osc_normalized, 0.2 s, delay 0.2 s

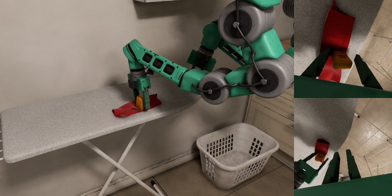R 276 79 993, 22 26 -94, -81 -49 -33, 20. L 399 255 908, -11 -6 -99, -98 18 10, 72. Base. Camera -310 908 1453, 64 -61 -47, -69 -72 0

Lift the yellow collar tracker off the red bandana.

[0.000, 0.000, 0.000, 0.000, 0.000, 0.000, 0.62, 0.000, 0.000, 0.000, 0.000, 0.000, 0.000, 0.32, 0.000, 0.000, 0.000]
